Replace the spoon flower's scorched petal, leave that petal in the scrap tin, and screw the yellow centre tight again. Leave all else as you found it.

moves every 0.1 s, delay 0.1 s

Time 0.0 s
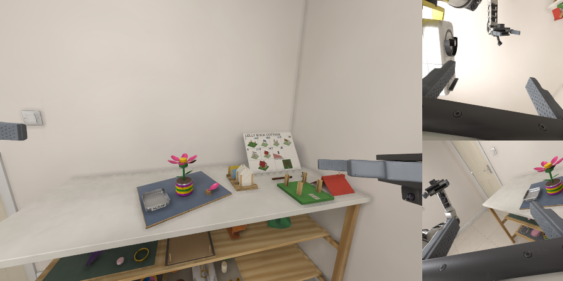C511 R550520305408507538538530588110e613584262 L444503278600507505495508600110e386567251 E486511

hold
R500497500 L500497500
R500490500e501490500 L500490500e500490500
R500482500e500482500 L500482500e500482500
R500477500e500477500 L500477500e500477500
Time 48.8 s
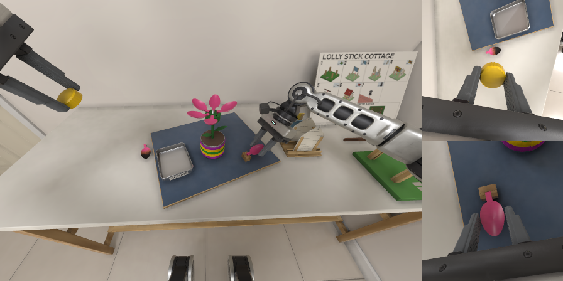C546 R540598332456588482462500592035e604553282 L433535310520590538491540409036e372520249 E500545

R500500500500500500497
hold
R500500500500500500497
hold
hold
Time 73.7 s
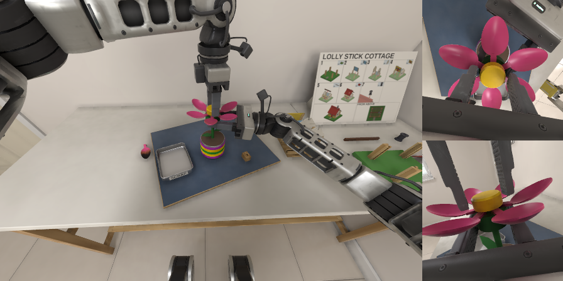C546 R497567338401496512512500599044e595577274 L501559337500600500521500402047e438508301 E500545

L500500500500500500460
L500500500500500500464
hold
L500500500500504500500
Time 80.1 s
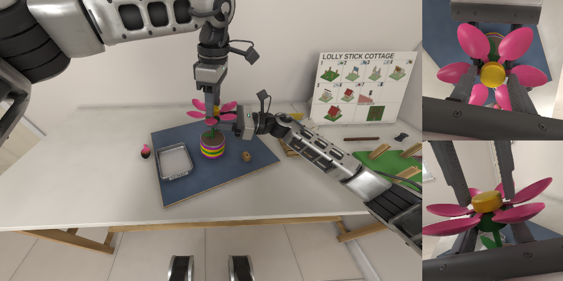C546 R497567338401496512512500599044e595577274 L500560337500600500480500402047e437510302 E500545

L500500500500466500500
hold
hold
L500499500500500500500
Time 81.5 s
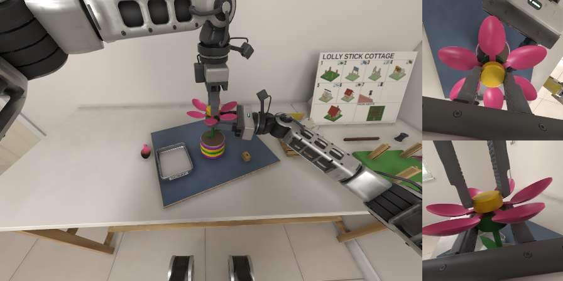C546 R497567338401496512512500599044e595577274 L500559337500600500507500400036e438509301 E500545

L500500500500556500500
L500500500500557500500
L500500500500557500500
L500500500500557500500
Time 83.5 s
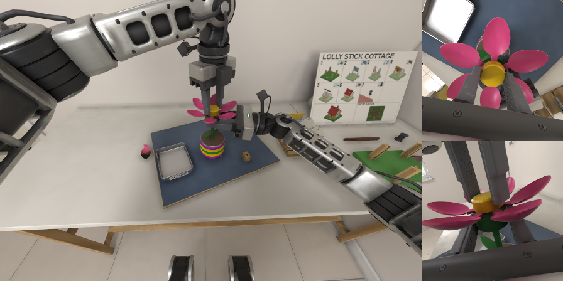C546 R497567338401496514514500599044e596577274 L500559337500600500579500561036e438519304 E500545

L500500500500559500500
L501500500500558500500
L501500500500559500500
L501500500500559500500
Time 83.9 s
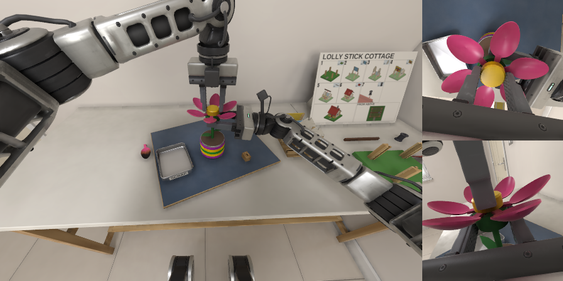C546 R497567338401496514514500599044e596577274 L500559337500600500598500482038e438520304 E500545

L500500500500555500500
L500500499500535500500
L500500499500515500500
hold
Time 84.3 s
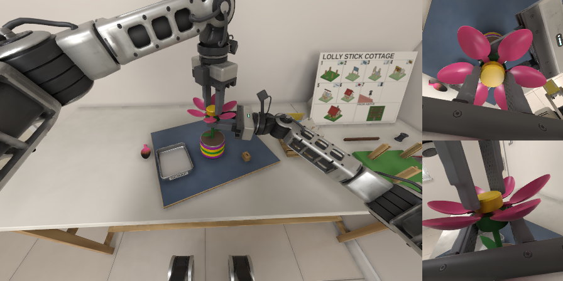C546 R497567338401496514514500599044e596577274 L500559337500600500564500423037e438521304 E500545

L501500500
hold
R500500499500499499513 L501500500500501500516
hold
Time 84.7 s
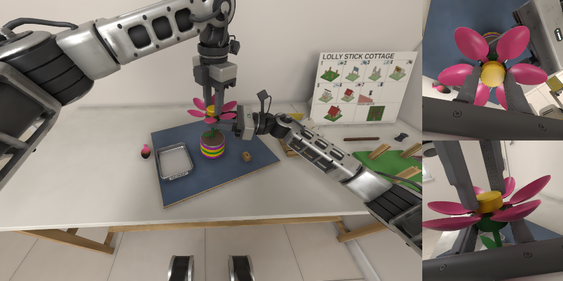C546 R497567338401496512512500599044e596577274 L500559337500600500561500420036e438521304 E500545

hold
hold
R502500500 L499499500
R508500500 L500493500
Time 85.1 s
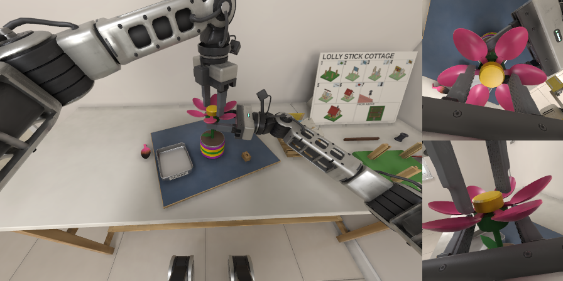C546 R497567337401497512512500599057e596577274 L501559337500600500560500420053e438521304 E500545

R516500499 L500485500
R529500496 L500471500e504479496
R540500494 L499461498501499500500e503469493
R546498494 L495464491504497498500e489474492
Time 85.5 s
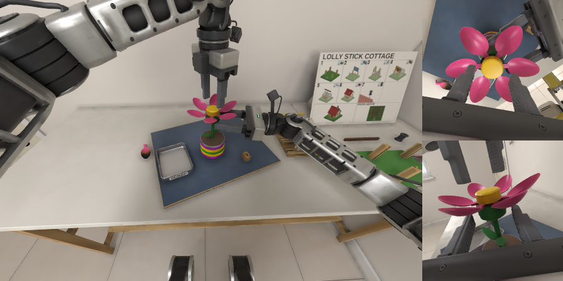C546 R506567336401497513513500599057e600576271 L500551337500600500560500420053e439517304 E500545

R546496495500499498500 L492476484506495495500
R540493496499499492500 L489486481509492492500
R534491496498500487500 L489490479511490491500
R529490496498500484500 L488493477512490491500
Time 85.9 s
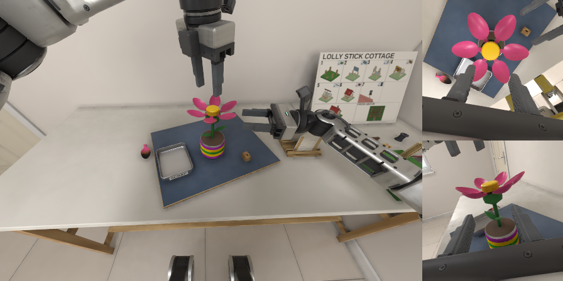C546 R525565334401505512512500599057e610570264 L497541330508599512568503426053e431509301 E500545

R527490497498500484500 L487495475512490491500
R521491498499500488500 L486495475511491491500
R514494498499500492500 L487495477511491491500
R506498499 L490496482508493494500
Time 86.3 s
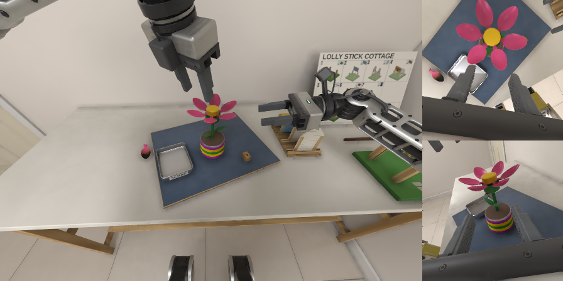C546 R535561333404525512512500599057e617559262 L491538320518593531578506438053e415509296 E500545

R502499500 L494498488505496496500
R500500500500500500500 L497499494502498498500
hold
hold
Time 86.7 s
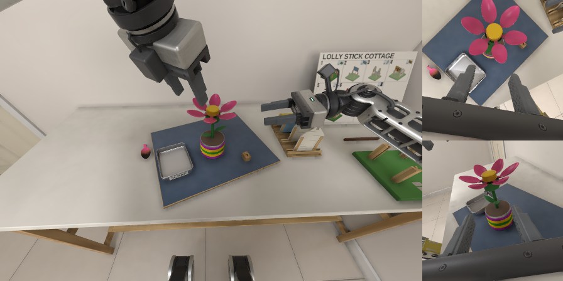C546 R536560333404527512512500599057e618557261 L489537316521590538582505443053e408509292 E500545

hold
L494506502500497500491
L487514505501493500500
L477525509501488499500
L469534512501484499500
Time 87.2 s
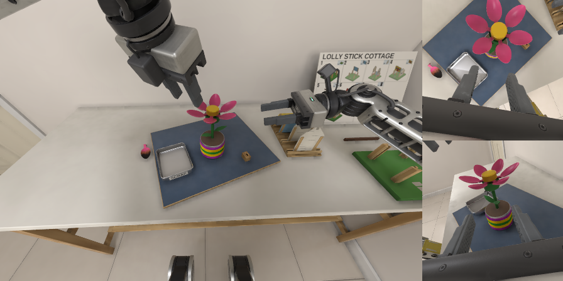C546 R536560333404527512512500599057e618557261 L486540317519590540585506447044e406510292 E500545

L464538513501481499500
L463538513501481499500
L463538514501481498500e478518485
L463539514501481498500
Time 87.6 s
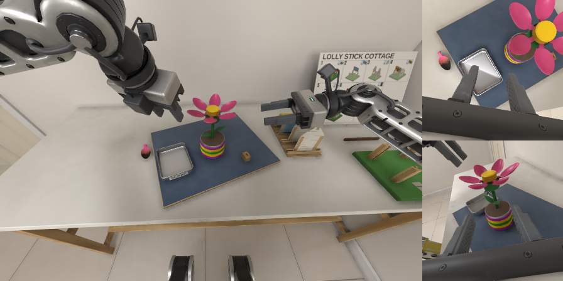C546 R536560333404527512512500599057e618557261 L472555322509589545595505471044e396519287 E500545

L463538513502481499500
L463538513502481499500
L463537513501481499500
L463538513501481499500
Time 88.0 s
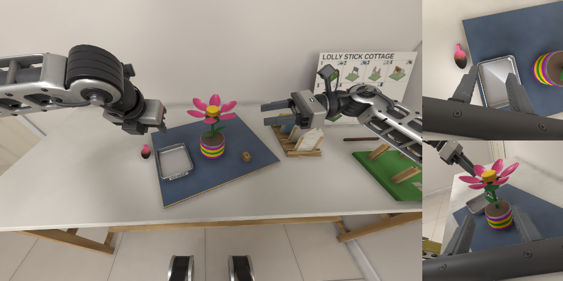C546 R536560333404527512512500599057e618557261 L456572328498588548600503498044e388528281 E500545

L464538513501481499500
L466536512501482499500
L474529508501486499500
L485520505501491500500
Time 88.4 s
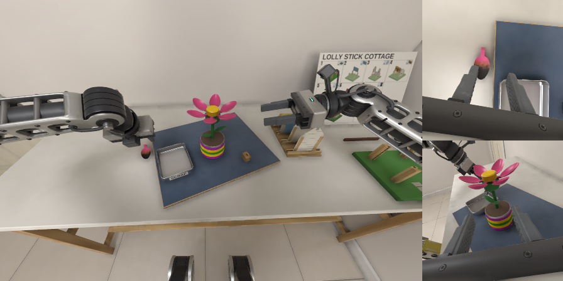C546 R536560333404527512512500599057e618557261 L441588333487587547597501526044e384535276 E500545

L493510502501495500500
hold
L500500500
hold
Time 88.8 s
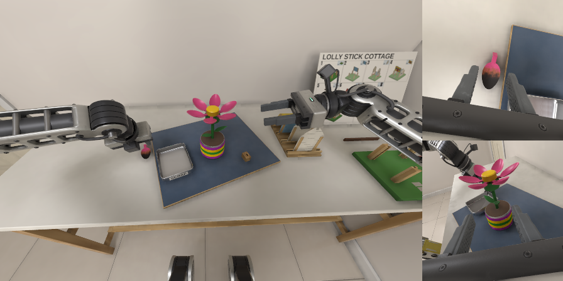C546 R536560333404527512512500599057e618557261 L437594335483587547594500535044e383537275 E500545

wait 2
L499502505500500500478
L497505511
L494510520
L492513524
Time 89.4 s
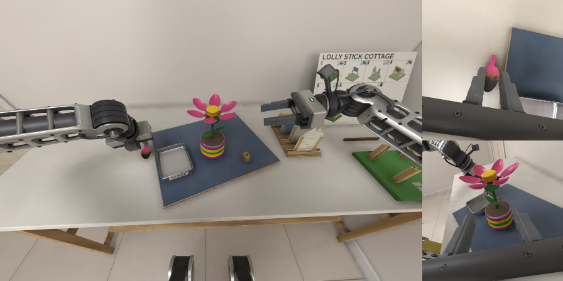C546 R536560333404527512512500599057e618557261 L436595337483587547594500535022e384538275 E500545

L494517518
L497519508
L499515502
L500510500
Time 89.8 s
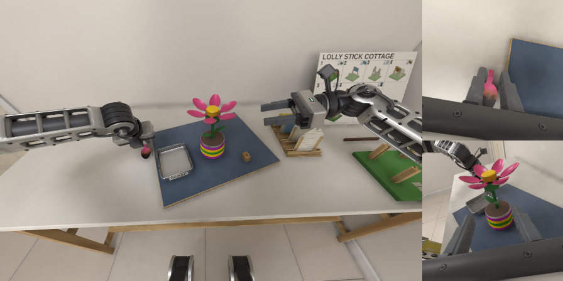C546 R536560333404527512512500599057e618557261 L434601344483587547594500535022e385540277 E500545

hold
hold
hold
L500500500500500500497
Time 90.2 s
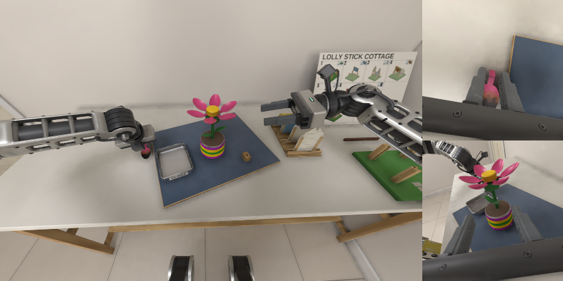C546 R536560333404527512512500599057e618557261 L434604344483587547594500535022e386541277 E500545

hold
L500500500500500500497
hold
L500500500500500500497
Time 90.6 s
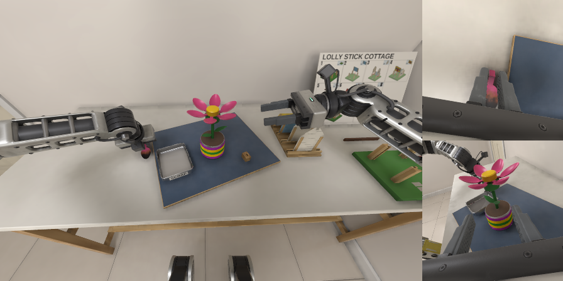C546 R536560333404527512512500599057e618557261 L434604344483587547594500535015e386541277 E500545

hold
L500500500500500500497
hold
L500500500500500500497
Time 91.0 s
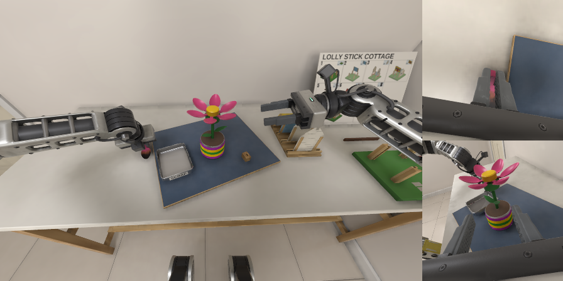C546 R536560333404527512512500599057e618557261 L434604344483587547594500535009e386541277 E500545

hold
hold
hold
L500494500
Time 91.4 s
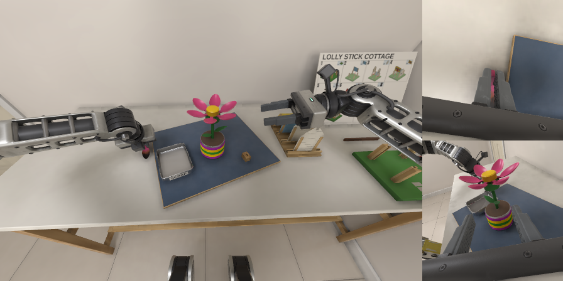C546 R536560333404527512512500599057e618557261 L434604344483587547594500535007e386541277 E500545

L500487500
L502477499
L507471496e500486502
L521474488500498500500
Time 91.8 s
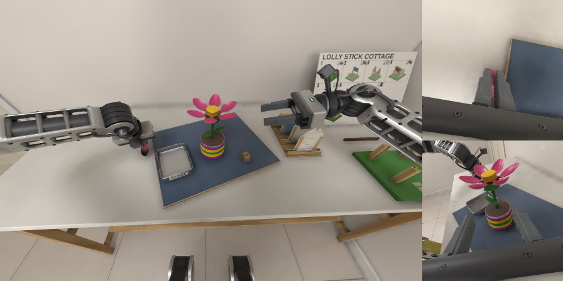C546 R536560333404527512512500599057e618557261 L434599344483587547594500535007e385539277 E500545

L536481481500497500500
L544488477499496500500
L545492476499496500500
L544497477500496500500
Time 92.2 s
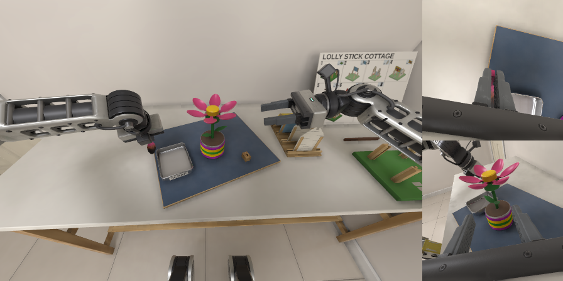C546 R536560333404527512512500599057e618557261 L447590337481587546592500538007e391536284 E500545

L539501479500496500500
L524506487
L509509495
L500507500
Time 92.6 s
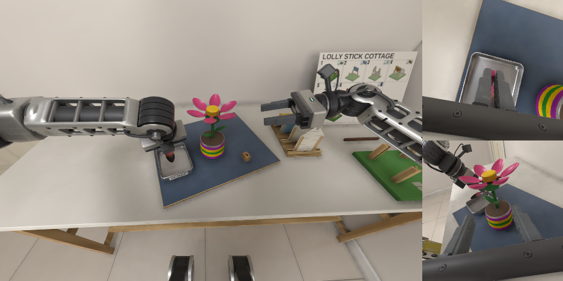C546 R536560333404527512512500599057e618557261 L462590329479587545590500543007e403538293 E500545

hold
L500501500
hold
L500501500
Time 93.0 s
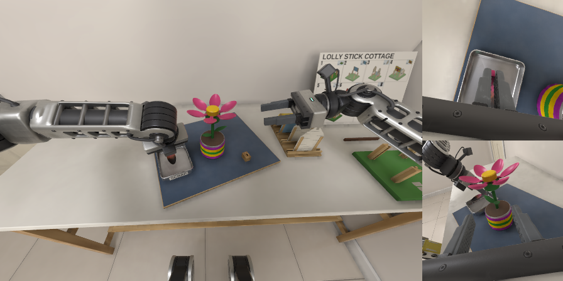C546 R536560333404527512512500599057e618557261 L463592329479587545590500543007e403539293 E500545

L500505500
L500511500
L500516500
L500518500
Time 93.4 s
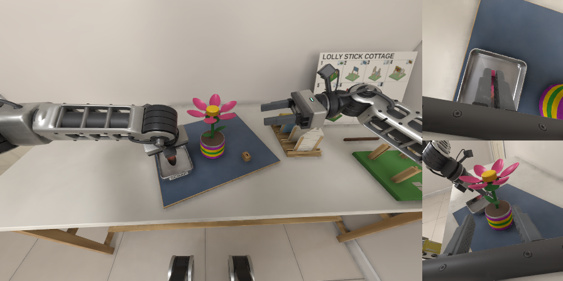C546 R536560333404527512512500599057e618557261 L463594328479587545590500543007e403540293 E500545

L500515500
L500509500
hold
L500501500
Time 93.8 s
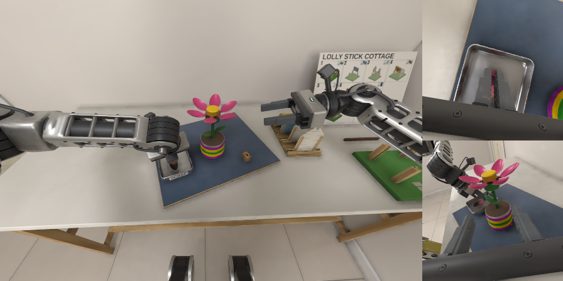C546 R536560333404527512512500599057e618557261 L463600329479587545590500543007e404543293 E500545

hold
hold
L500500500500500500533
hold
hold
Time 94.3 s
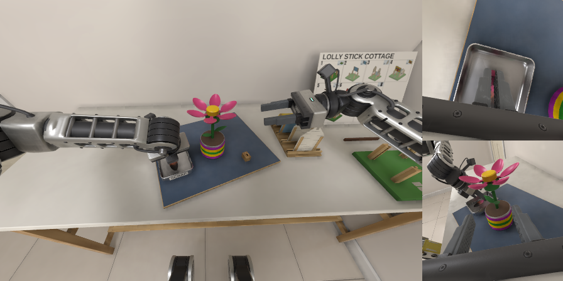C546 R536560333404527512512500599057e618557261 L463600329479587545590500543015e404543293 E500545

hold
hold
hold
L500496499
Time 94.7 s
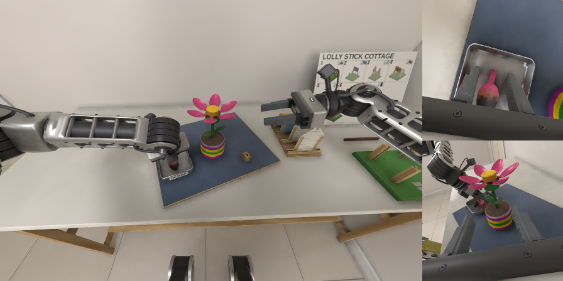C546 R536560333404527512512500599057e618557261 L463600329479587545590500543040e404543293 E500545

L501489498
L501477493
L500466486
L496459477
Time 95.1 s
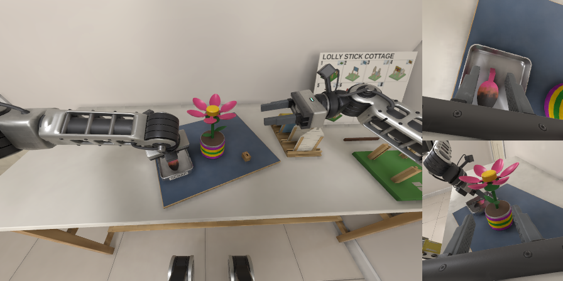C546 R536560333404527512512500599057e618557261 L463595327479587545590500543040e403541293 E500545

Re500500500 L491458470e489470494
L488459465e486457490
L487460463e488450486
L488467468e490458485
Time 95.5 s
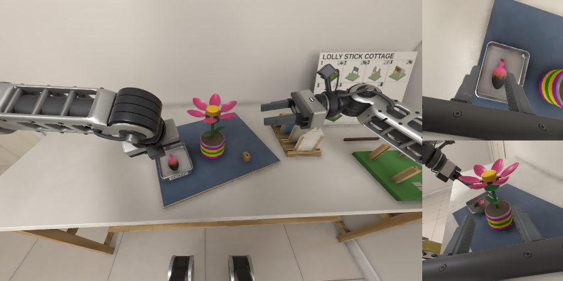C546 R536560333404527512512500599057e618557261 L460578315479587545591500542040e399528291 E500545

L491476477e493470487
L495486487e496481491
L498494494
hold
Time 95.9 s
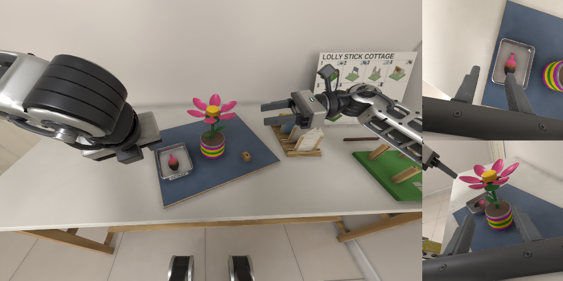C546 R536560333404527512512500599057e618557261 L456567305479587545591500543040e396514285 E500545

hold
hold
hold
hold
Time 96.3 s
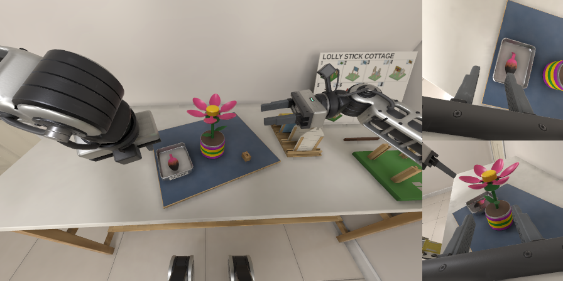C546 R536560333404527512512500599057e618557261 L456566305479587545590500543040e396513285 E500545

hold
hold
hold
hold
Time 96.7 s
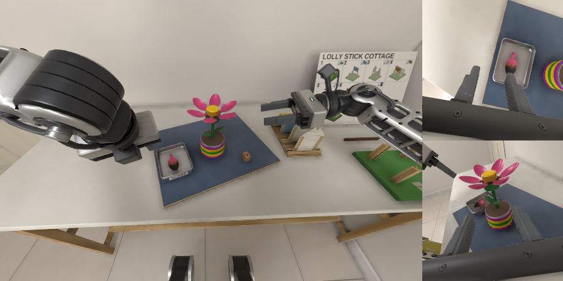C546 R536560333404527512512500599057e618557261 L456566305479587545590500543040e396513285 E500545

done
